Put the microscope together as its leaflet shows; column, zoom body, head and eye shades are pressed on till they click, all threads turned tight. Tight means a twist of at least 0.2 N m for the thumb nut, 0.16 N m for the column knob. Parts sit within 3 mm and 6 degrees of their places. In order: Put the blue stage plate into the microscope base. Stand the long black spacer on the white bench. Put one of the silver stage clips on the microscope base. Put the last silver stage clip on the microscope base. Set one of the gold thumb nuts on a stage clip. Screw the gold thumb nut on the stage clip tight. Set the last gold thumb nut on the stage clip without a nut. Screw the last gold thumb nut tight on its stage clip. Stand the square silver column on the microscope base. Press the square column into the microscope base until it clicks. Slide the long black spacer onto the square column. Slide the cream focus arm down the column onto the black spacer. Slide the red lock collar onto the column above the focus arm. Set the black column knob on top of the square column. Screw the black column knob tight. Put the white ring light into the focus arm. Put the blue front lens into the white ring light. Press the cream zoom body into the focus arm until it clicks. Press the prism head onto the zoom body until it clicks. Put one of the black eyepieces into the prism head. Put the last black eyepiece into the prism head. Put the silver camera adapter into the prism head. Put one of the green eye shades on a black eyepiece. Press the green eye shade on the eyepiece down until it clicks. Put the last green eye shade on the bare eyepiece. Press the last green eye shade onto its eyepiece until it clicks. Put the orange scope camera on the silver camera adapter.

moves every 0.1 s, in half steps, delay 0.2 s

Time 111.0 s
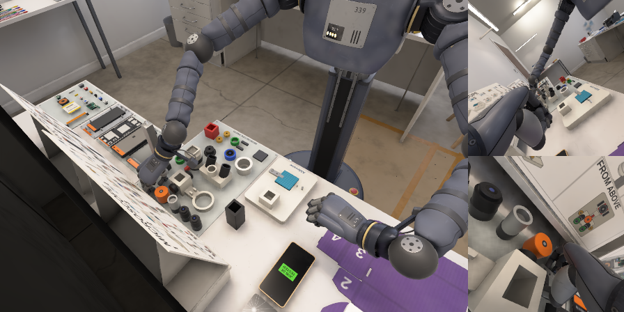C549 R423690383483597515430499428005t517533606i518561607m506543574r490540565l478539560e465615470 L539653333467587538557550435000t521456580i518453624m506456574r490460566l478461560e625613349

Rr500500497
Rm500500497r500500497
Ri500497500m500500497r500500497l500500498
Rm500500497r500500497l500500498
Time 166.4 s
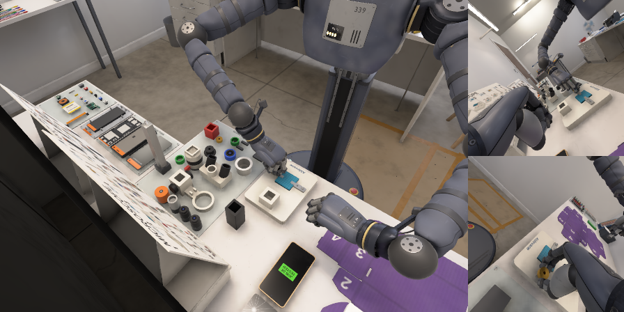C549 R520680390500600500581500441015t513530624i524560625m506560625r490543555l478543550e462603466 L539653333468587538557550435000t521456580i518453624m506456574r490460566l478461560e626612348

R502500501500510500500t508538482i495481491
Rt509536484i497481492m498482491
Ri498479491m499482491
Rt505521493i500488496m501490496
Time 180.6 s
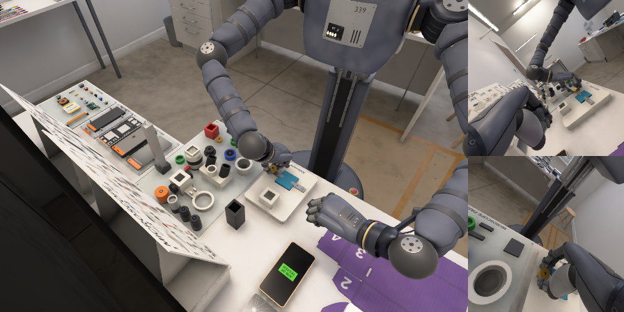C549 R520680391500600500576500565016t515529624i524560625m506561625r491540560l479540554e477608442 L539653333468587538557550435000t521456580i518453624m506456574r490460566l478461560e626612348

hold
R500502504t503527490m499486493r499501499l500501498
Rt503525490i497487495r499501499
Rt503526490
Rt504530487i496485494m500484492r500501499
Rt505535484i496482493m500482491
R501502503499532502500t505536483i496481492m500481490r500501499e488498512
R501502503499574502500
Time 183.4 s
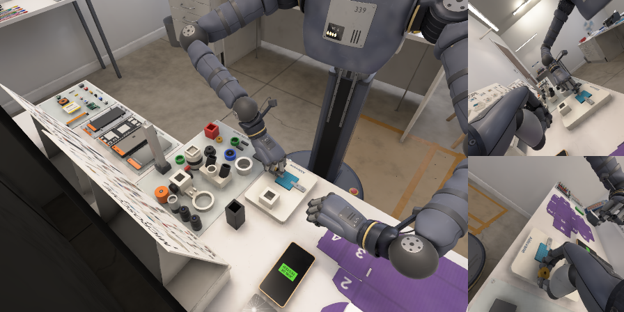C549 R520680390500600500568500427015t515530623i524560625m506561625r490543556l478541551e462609472 L539653333467587538557550435000t521456580i518453624m506456574r490460566l478461560e626612348

Rt501515495i498492497m500492496
Rt500499500i500501500m501500500
Rt500498500i501501500m502502500
Rt499497500i500502500m500503500
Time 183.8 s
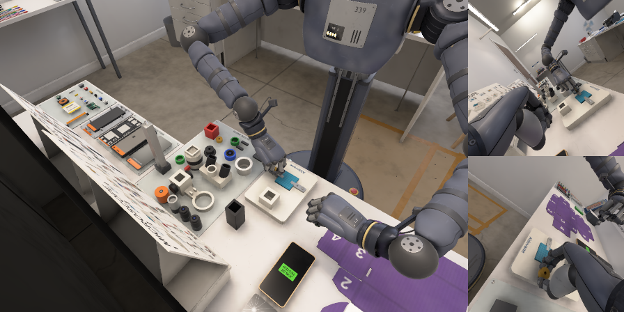C549 R520680390500600500568500427015t515530623i524560625m504561625r490543556l478541551e462609473 L539653333467587538557550435000t521456580i518453624m506456574r490460566l478461560e626612348

Rt499497500i500503500m500503500
Rt500496500i499506500m500505500r500499502l500499502
Rt500498500i499506499m501505500r500498506l500498505
Rt500499501i499506500m501503501r500499505l500499504
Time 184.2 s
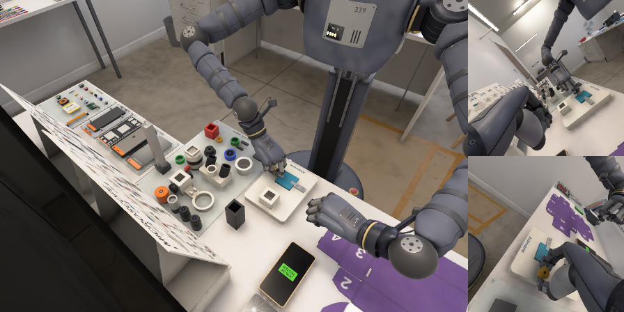C549 R520680390500600500568500427022t515527623i525564626m505564625r490543556l478541551e462609473 L539653333467587538557550435000t521456580i518453624m506456574r490460566l478461560e626612348

R503502502500478500500m500501500r500499503e500484477
R502502504500450500500i500500501r500500502l501499503
R501502503499432502500i500499500r500500502
R505502503500416500500i500498500r500500502l501499503
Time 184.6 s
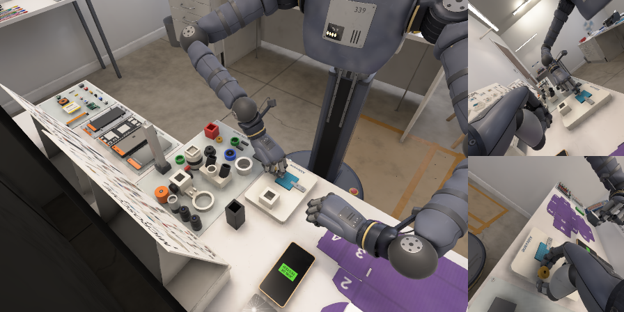C549 R520680390500600500572500431030t515525624i524570625m506568625r490541561l478540555e462608471 L539653333468587538557550435000t521456580i518453624m506456574r490460566l478461560e626612348

R505502503500402500500r500500502
R506502506500394500500m501501501r500500502
R502500504500390500500t500499500i500501500m501503502r500500502l500500501e549502404
R507498511500416500500t500497500i500503500m501505501
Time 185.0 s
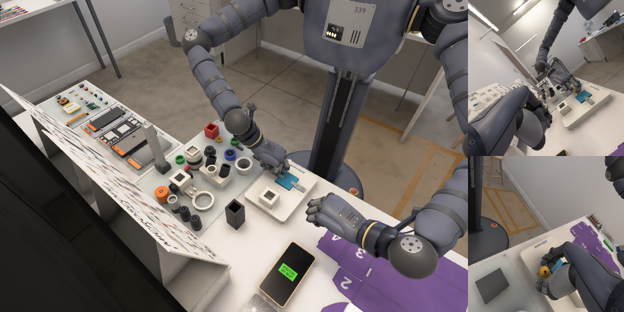C549 R519680390500600500599500483028t515525625i524569625m506567624r490541564l479539558e465608462 L539653333468587538557550435000t521456580i518453624m506456574r490460566l478461560e626612348

R516498523502460501500i500503500m500505500r500499501
R521500528
R523500525m500501500
R526500515
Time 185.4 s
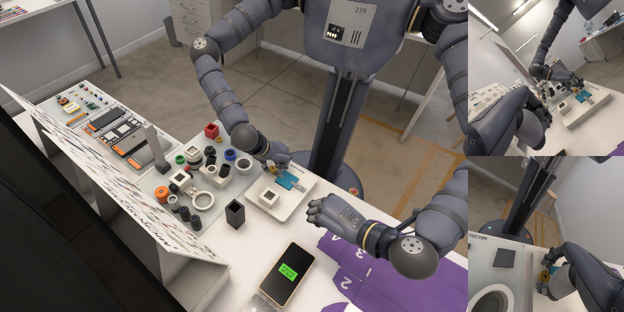C549 R521679393500600500592500539035t515521625i524571625m507572626r490541566l479539559e471608450 L539653333467586538557550435000t521456580i518453624m506456574r490460566l478461560e626612348

R528500507t500506499
R527500497t499507499m500499500
R525502489t496508499
R520502482t494508499
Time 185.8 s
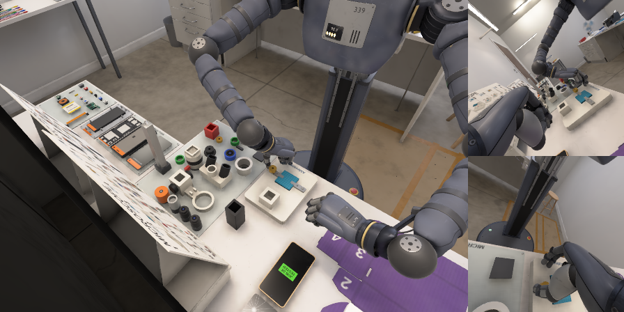C549 R525679396500600501592500539041t518516625i524572625m507573626r490540566l479539559e471609451 L539653333468587538557550435000t521456580i518453624m506456574r490460566l478461560e625612348

R514500476t490508499
R505500471t487508499
R498500471t483507499
R493500473t479504499
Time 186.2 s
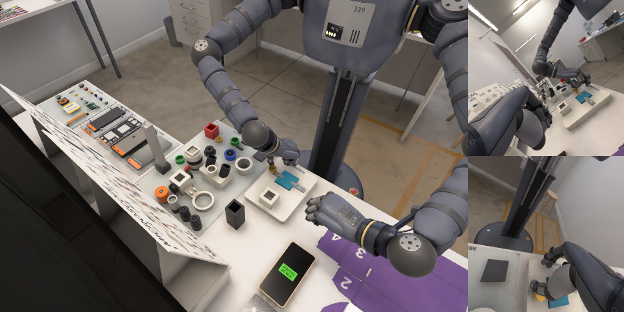C549 R527679395500600501592500538037t528520624i524572625m507572625r490540566l479539559e473610449 L539653334468587538557550434000t521456580i518453624m506456574r490460566l478461560e625612348

R488500477t476500499e510494483
R485500482t474496499 L504504498
R484500491t471492500
R488500497t473487501
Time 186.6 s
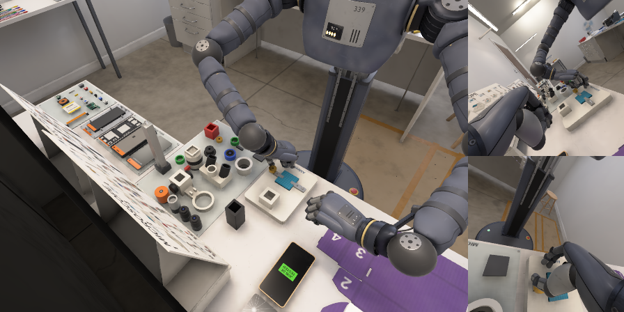C549 R525679393500600502592499538025t530532622i524572625m507572625r490540566l479539559e473609448 L539652334468587538557550434000t521456580i518453624m506456574r490460566l478461560e625612348

R492500502t471484500
R501500503t472481500
R511500504t474481499
R519500499t478485498
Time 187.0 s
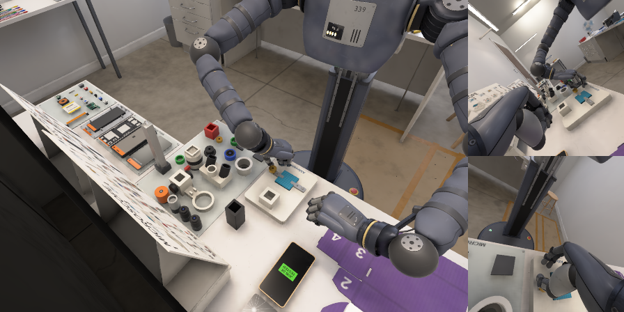C549 R523679395500600501592499538025t519532622i524572625m507572625r490540566l479539559e471609450 L539653333467587538557550435000t521456580i518453624m506456574r490460566l478461560e626612348

R525502494t480488497
R525502485t482492497 L503502499
R526502476t483496497
R521502468t482501497
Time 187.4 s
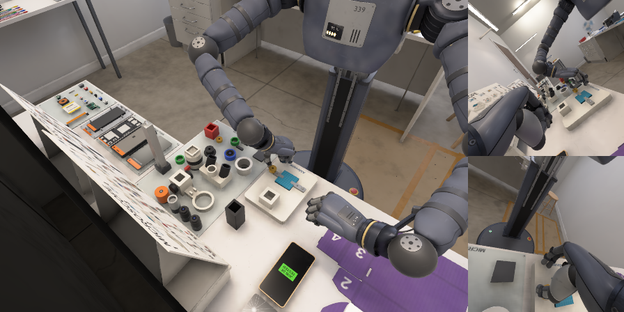C549 R525679398500600502592500538041t512516624i524572625m507572625r490540566l479539559e471609452 L539653333468587538557550434000t521456580i518453624m506456574r490460566l478461560e625612348

R515502462t480505497
R509502461t477507497
R502502462t474508496
R494502462t470509496
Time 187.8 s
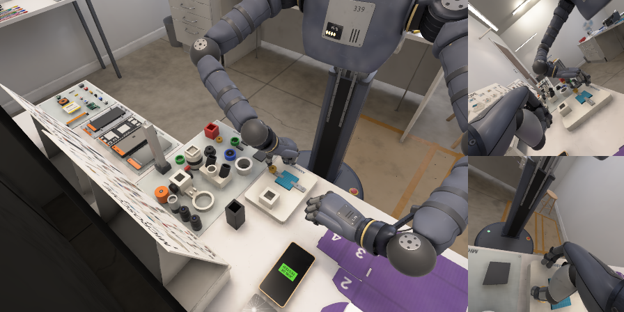C549 R527679396499600502593500537046t521511625i524572625m507572625r490540566l479539559e472609449 L539652334468587538557550434000t521456580i518453624m506456574r490460566l478461560e625612348

R489502463t470504497i500499500m500499500e515496474
R486500480t494511499i500498499m500497499 L506504497
R468502507t515519499i499489498m499489497r500501498l500501498
R469500517t517528494i499484496m499485495r500500497l501500497
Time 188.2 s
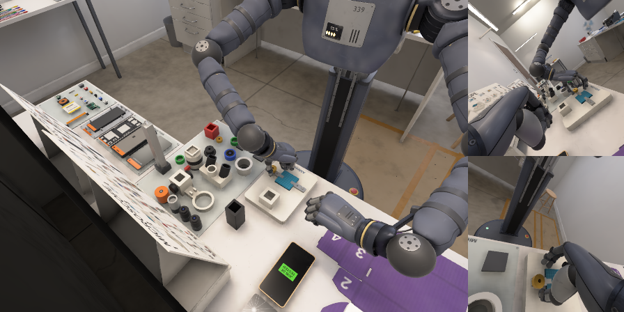C549 R525680390500600501593500538040t499517622i524572625m507572625r490540566l479539559e474609446 L539653333468587538557550435000t521456580i518453624m506456574r490460566l478461560e625612348

R480502514t508503501i500498501m500497501r500500501l500500501 L495498509
R496502507t505493502i501506502m501500503 L497500505
Rt506507499i500498499m500498500r500500501l500500501
Rt504524492i499489496m499489495r500500497l501501498
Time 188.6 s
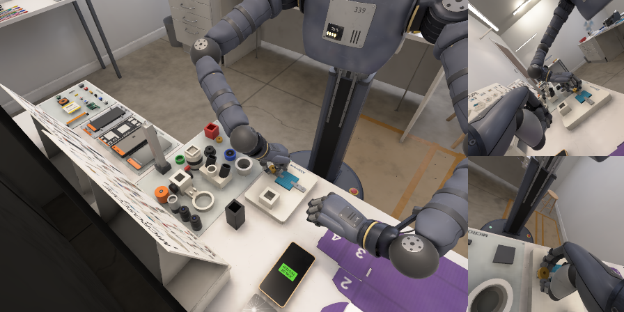C549 R520680390501600500592499539017t510530622i523563624m506562623r490540564l479539557e473609448 L539653333467587538557550435000t521456580i518453624m506456574r490460566l478461560e626612348

Rt505537484i498482493m499484491 L502500504
R501500503t504530488i498488496m500486493r500500497l501501497 L502500504
R503500502t504532486i498487495m500484492r500500497
Rt504533485i497486495m499483492l500500498
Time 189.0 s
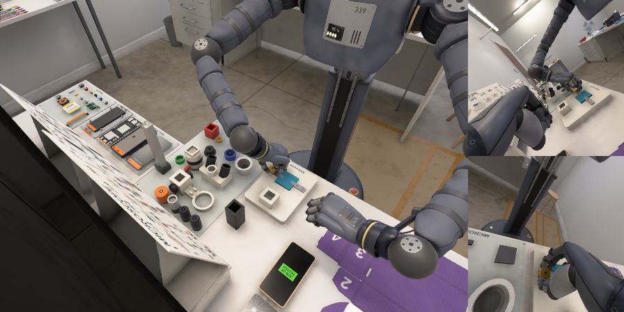C549 R519680391500600500592500539017t515530623i524562624m505563624r490540563l479539557e472609449 L539653333468587538557550435000t521456580i518453624m506456574r490460566l478461560e625612348

Rr500500497l500500498
Rl500500498
Ri498485495r500501497l500501498
hold
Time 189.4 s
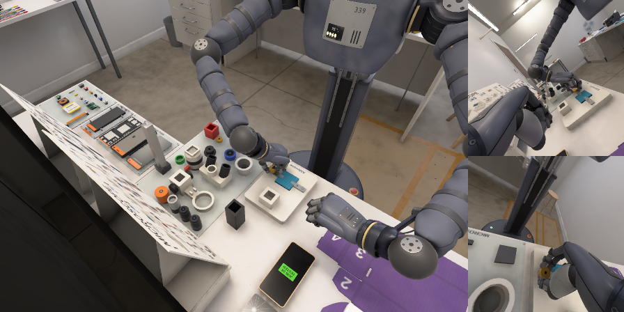C549 R519680391500600501592500539016t515531623i523562624m504562624r490540560l479540555e472609448 L539653333468587538557550435000t521456580i518453624m506456574r490460566l478461560e625612348

R503500502499528502500l500501498
R502500504499570502500r499501498e472502551
R502500504498600499500
R501500503498608499500t501525490i498489496m502489495l500501499e463494576
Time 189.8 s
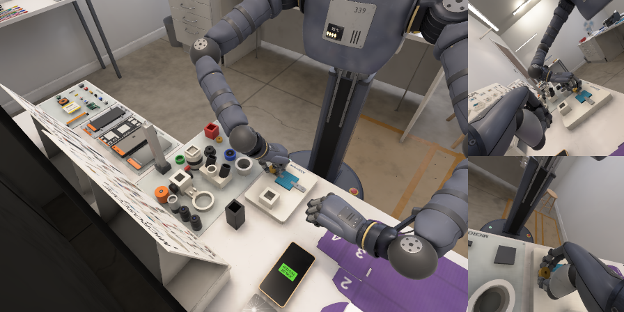C549 R519680390499600501595500532015t516531623i524561624m504562624r490541558l479541552e471609450 L539653333468587538557550435000t521456580i518453624m506456574r490460566l478461560e625612348

R502500501498582499500r500502499
R502500501498540499500t502529487i497487495m501486493
Rt503532485i497485494m500483492
Rt502525490i497489496m500487494
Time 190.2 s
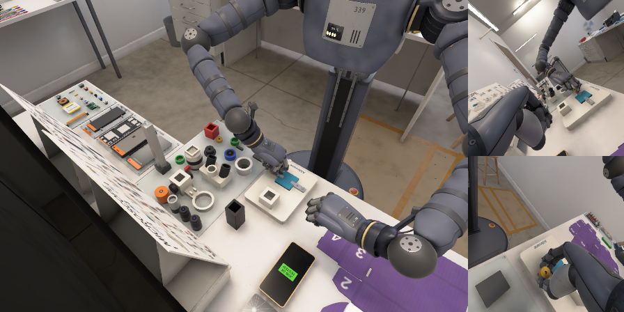C549 R520680391500600500594500465016t515531623i524562624m505563624r490542556l478542551e463607465 L539653333468587538557550435000t521456580i518453624m506456574r490460566l478461560e625612348

Rt501524490
R502500501501518503500t501523491i498490496m500488494
R500502500501548503500t501521492m500489495
R502502501500568500500e493504528
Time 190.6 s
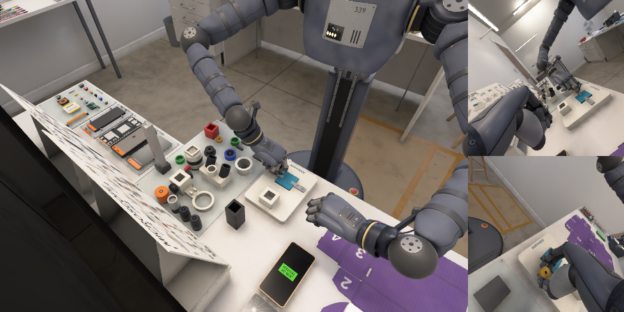C549 R520680391501600500592499461016t515531623i523562624m506563624r490543556l478542551e463607466 L539653333468587538557550435000t521456580i518453624m506456574r490460566l478461560e625612348

R502500501498556499500t501523491m500488495e499518525
Rt500521492m500489495
R500500500500508500500
L503502502
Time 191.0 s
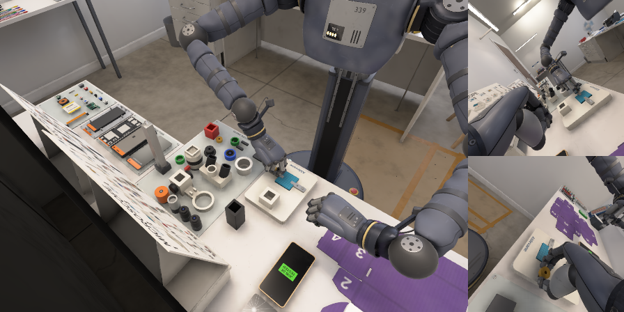C549 R520680391500600500571500430016t515531623i524562624m506563624r490543556l478542551e461608472 L539653333467587538557550435000t521456580i518453624m506456574r490460566l478461560e625612348

Rt501525490i497488496m500487494
Rt502527488i497487495m500486493
Rt500514496i499494498m500493497
Rt500499500i501500500m499500500
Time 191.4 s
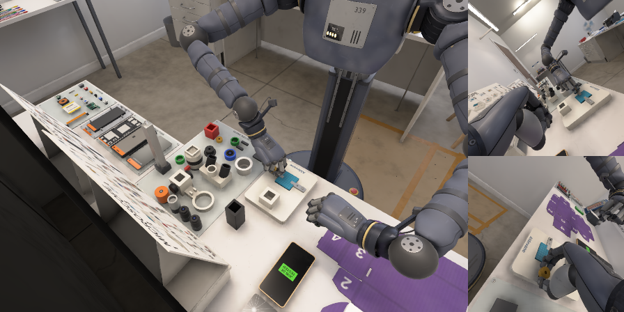C549 R520680391500600500568500427016t515531623i524562624m506563624r490543556l478542551e461608472 L539653333467587538557550435000t521456580i518453624m506456574r490460566l478461560e626613348

Rt500498500i500501500m500502500
Rt499497500i500503500m500503500
hold
hold
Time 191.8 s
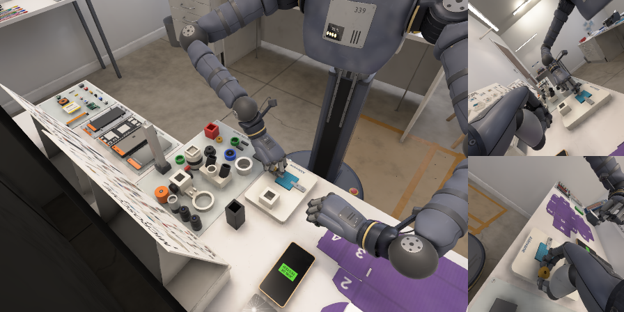C549 R520680390500600500568500427020t516529623i525564624m505565624r490543556l478542551e461608472 L539653333467587538557550435000t521456580i518453624m506456574r490460566l478461560e626613348

R503502502500480500500
R502502504502450501500
R501502503502432501500
R503502502500418500500t500499500r500499501l500500501
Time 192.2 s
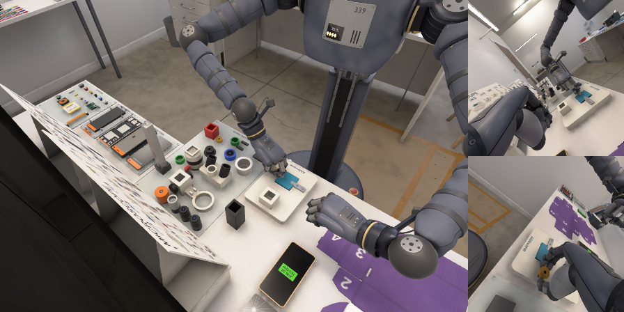C549 R519680390500600500575500434023t515528623i525566624m505566624r490543556l478542551e461608471 L539653333468587538557550435000t521456580i518453624m506456574r490460566l478461560e626613348

R503500502498406499500e530510432
R504500505498400499500m500501500r500500501
R502500504500398500500i500499500
R502502504500396500500e553500406
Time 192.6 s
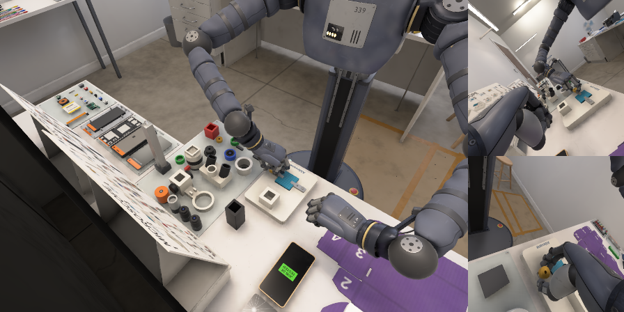C549 R519680390500600500600500491024t515527623i525566624m505566624r490542557l478542552e465608462 L539653333468587538557550435000t521456580i518453624m506456574r490460566l478461560e626612348

R502500501500396500500t500498501i499502501m501500501r500498507l501498506
R502500501499426502500t500502501i499499501m501497501r500497509l501497508
R501500503501466503500i499498501r500498508
Rt500504500i500496500m500495500
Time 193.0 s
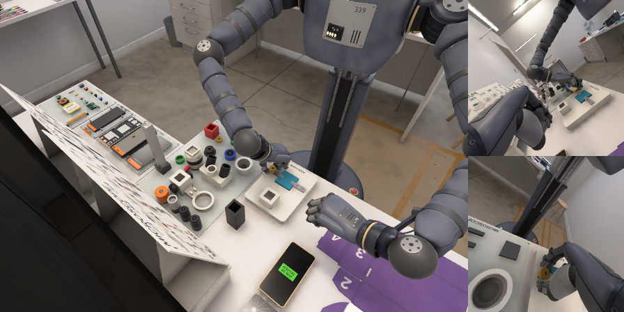C549 R520680390501600500580499560026t515526624i524566625m506567625r490541561l478541555e475608445 L539653333468587538557550435000t521456580i518453624m506456574r490460566l478461560e626612348

Rt500499500i500496500m500495500
Ri500495500m500498500
Rm500500499
Rt501504500i500499500m500497499
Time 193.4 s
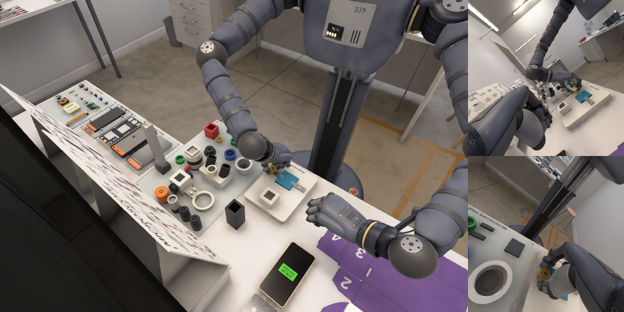C549 R520679391500600500575500566021t514526624i524562625m506563626r490540566l479539560e477607442 L539653333468587538557550435000t521456580i518453624m506456574r490460566l478461560e626612348

R499502502t502520495i498492497m499490496r500501498l500500498
Rt504531489i497486494m499485493r500500497l501500497
Rt504529489m499485493r500500497
Rt504528489i498485494m500484493r500500497l501501497
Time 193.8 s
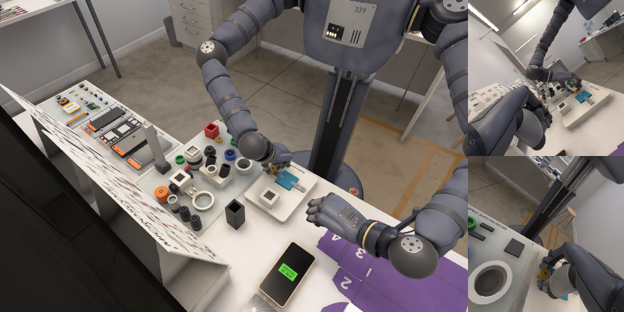C549 R520680391500600500575500566017t514529624i524561625m506562625r490540565l479539559e477607442 L539653333467587538557550435000t521456580i518453624m506456574r490460566l478461560e626612348

Rr500500497
Rr500500497l500500498
Ri497486495r500500497l500500498
R501502503500502500500
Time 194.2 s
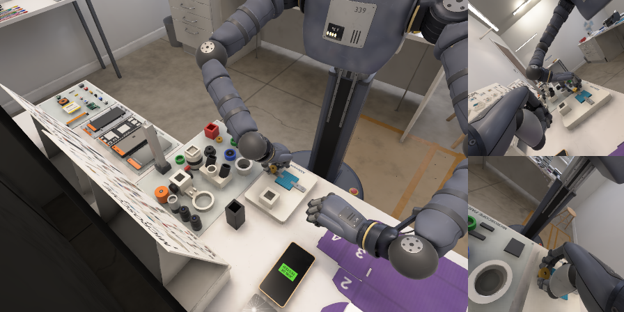C549 R520680390500600500575500566016t515530624i524560625m506562625r490540561l479540555e477607442 L539653333467587538557550435000t521456580i518453624m506456574r490460566l478461560e626612348

R501502503500532500500r500501497l500501498
R501502503500574500500e466506550
R501502503498602499500t503530487i497484493m499483492l500501498
R501502503499608502500t504535485i496482493m499481491r499501499
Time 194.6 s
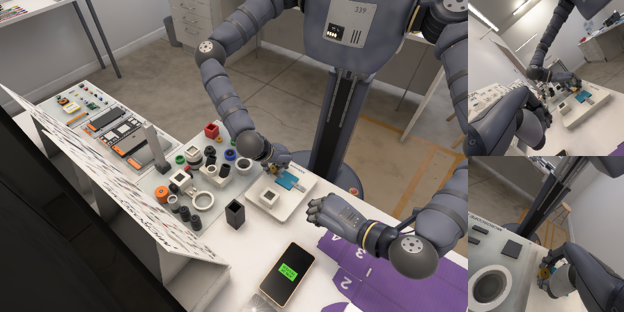C549 R520680390500600500585500553016t515530624i524560625m506562625r490541558l479540553e476608443 L539653333467587538557550435000t521456580i518453624m506456574r490460566l478461560e626612348

R502500501500578500500t505538482i496481492m498479490l500501499
R502500501498536499500m498478489r500501499e490498522
Rt508539481r500501499
Rt510539481
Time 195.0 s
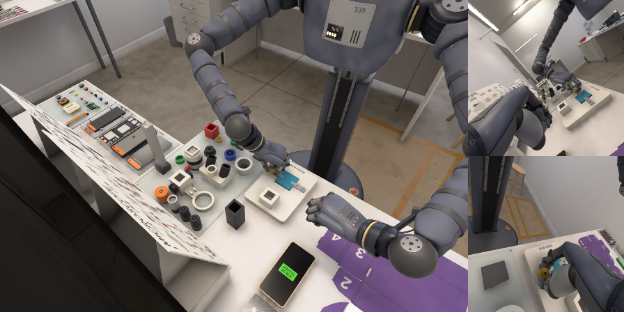C549 R520680390500600500600500492016t512530624i525560625m511562626r490542557l478541551e467609459 L539653333467587538557550435000t521456580i518453624m506456574r490460566l478461560e626613348

hold
R501500498500526500500
R500502500499564502500
R502500501499574502500t504537481i495481491
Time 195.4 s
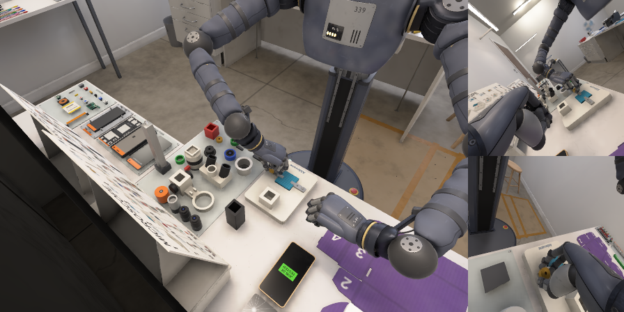C549 R520680391500600500599500489012t515531624i525558625m500558624r490542556l478542551e466608460 L539653333468587538557550435000t521456580i518453624m506456574r490460566l478461560e625612348

R502500501500544500500
hold
Rt506537482m505480489
hold
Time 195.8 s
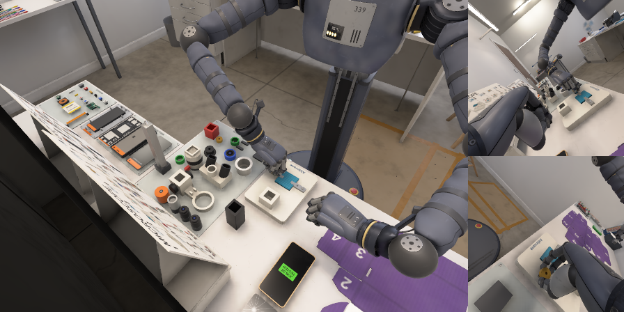C549 R520680391500600500588500453013t513531623i521560625m499559625r490542556l478542551e463607467 L539653333467587538557550435000t521456580i518453624m506456574r490460566l478461560e626612348

Rt503524491i500487495m503485492
Rt499505499i500497499m495495498
Rt499500499i499501500m495499499
Rt499498500i499503500m498501500
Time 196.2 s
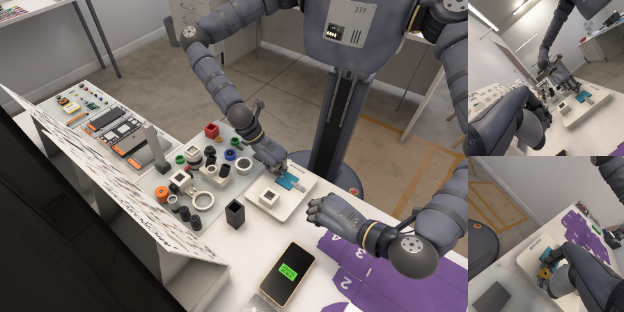C549 R520680391500600500588500452015t514530624i523560625m503561625r490542556l478542551e463607467 L539653333467587538557550435000t521456580i518453624m506456574r490460566l478461560e626612348

Rt500497500i499503500m498503500
Rt500495500i499506500m499506500r500499501l500499501
Rt501494500i500508500m502509500r500497503l500500503
Rt501496500i501508499m504507500r500498506l500499504
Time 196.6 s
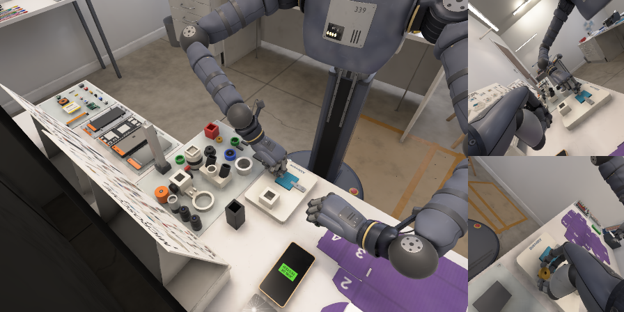C549 R520680391500600500588500452021t513527624i522565625m499563625r490542556l478542551e463607467 L539653333467587538557550435000t521456580i518453624m506456574r490460566l478461560e626612348

Ri502503500m505504500
Rm504501500r500500503l501498504
Rm503500500r500500502
Rm502500500r500500502l501499503
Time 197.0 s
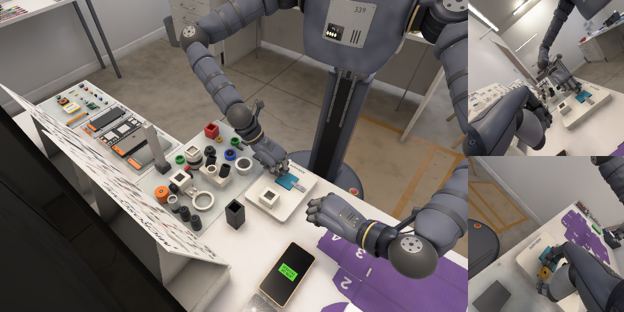C549 R520680390500600500588500452034t514523624i523572625m504571625r490540562l478541555e463607467 L539653333468587538557550435000t521456580i518453624m506456574r490460566l478461560e625612348

Rr500500502l500500502
Rr500500502l500500502
Rr500500502
hold
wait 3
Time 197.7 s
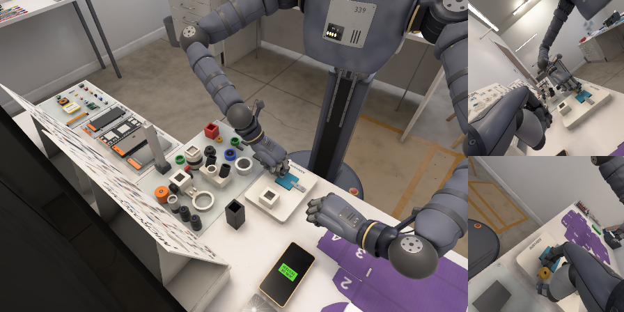C549 R520680390500600500588500453034t514522624i524571625m506571625r490540566l479539560e463607467 L539653333468587538557550435000t521456580i518453624m506456574r490460566l478461560e626612348

R502500501499462502500
R502500501499422502500i500499500m500499500e524508442
R502500501500402500500t501504500i500498500m500498500
R500500500501396498500t502514497i499493498m500493498r500501498l500500498
R500500500501392498500t501502500i500498500m500499500r500501500l501500500e555498402
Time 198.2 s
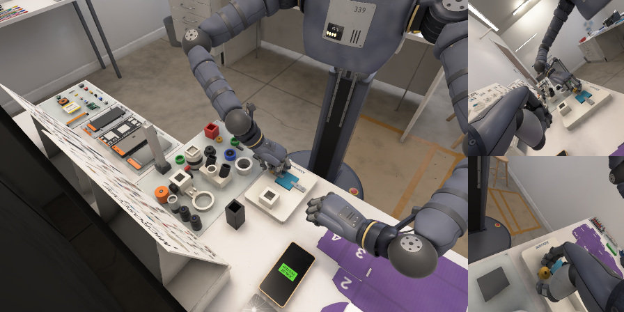C549 R520680391499600500599501487033t514522624i524571625m506570625r490540566l479539560e465608462 L539653333468587538557550435000t521456580i518453624m506456574r490460566l478461560e626612348

R502502501500390500500t501508499i500495500m500495499r500500499l500500499
R502500501499422502500t501518495i499491498m500491497r500500498l500500498
R501502503502466501500t504533486i498482494m499483493r500500497l500500497
Rt503534484i498483494m499484493r500500497
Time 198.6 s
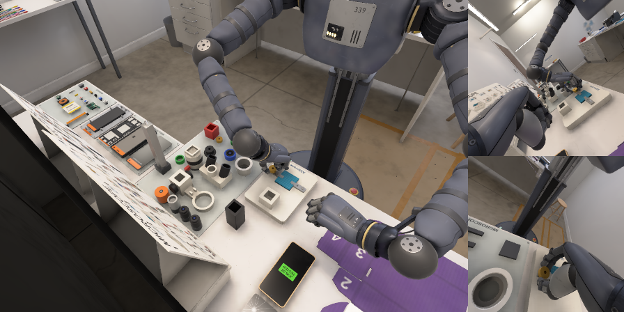C549 R519680390501600500581500559020t516530623i523565625m506565624r490540565l479539559e475607445 L539653333468587538557550435000t521456580i518453624m506456574r490460566l478461560e626612348

Rt502534483i498481493m499482492r500500497l501501498
R502500504499500502500m500482492r500500497l501501498
Rl501501498
Rt502534483r500501497l500500498
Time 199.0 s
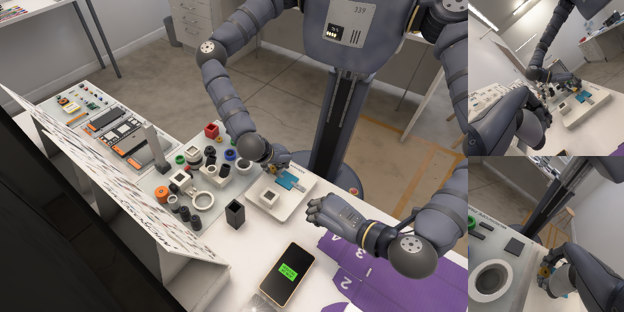C549 R519680390501600500576499565015t518533623i524563624m505563624r490540561l479540555e477607441 L539653333468587538557550435000t521456580i518453624m506456574r490460566l478461560e626612348

hold
Rr500501497l500500498
R501502503500522500500
R501502505500550500500
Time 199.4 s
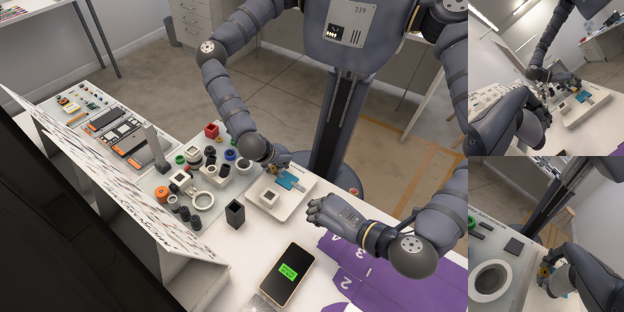C549 R519680390500600500576500565015t518532623i524562624m507563624r490541558l479540553e477607441 L539653333468587538557550435000t521456580i518453624m506456574r490460566l478461560e626612348

R501500505500548500500t501534483i497483494r499501499l500501499
R502500504500524500500
Rt506535483i497485495m498480491r500502499l500501499
hold
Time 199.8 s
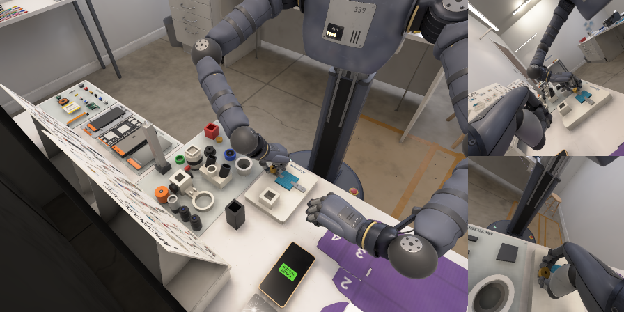C549 R519680390500600500591500542015t513532623i524561624m507565625r490542556l478541551e473608447 L539653333468587538557550435000t521456580i518453624m506456574r490460566l478461560e626612348

Rt508535483i497485494
R504502500500520500500e496498507
R504502500500544500500
R503502502497542501500
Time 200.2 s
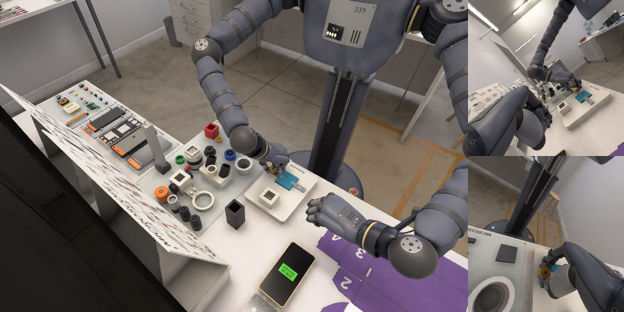C549 R519680390500600500592500540015t513532623i524561625m507564625r490543556l478542551e473609448 L539653333468587538557550435000t521456580i518453624m506456574r490460566l478461560e626612348

R503500502497522501500t511535482m498479490
hold
hold
R504500500500518500500t514535483
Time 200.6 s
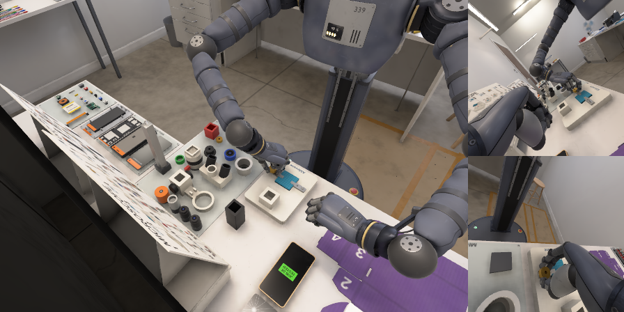C549 R519680391500600500598500519014t510533623i525560624m505564625r490543556l478542551e469608453 L539653333468587538557550435000t521456580i518453624m506456574r490460566l478461560e626612348

R504500500500532500500
R504500500500526500500
Rt515535482i496485494m501481491
hold
